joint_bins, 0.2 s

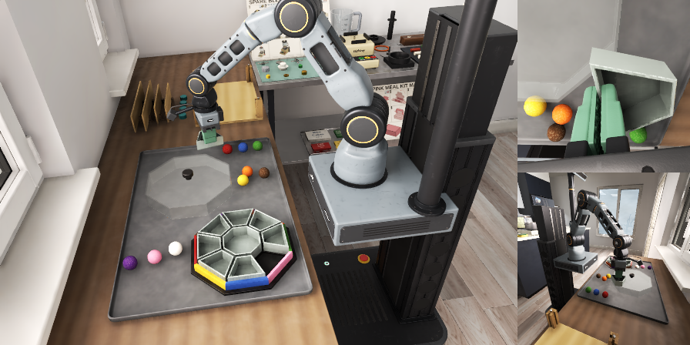R joints 26 28 104 0 48 -39, 470 -197 114, 1 -1 -100, 23 -97 1, 2. Torso joints 434. Base. Camera 419 869 753, -7 -80 -59, -99 12 -5

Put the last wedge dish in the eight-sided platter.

108 110 157 129 118 136 1 128 128 128 128
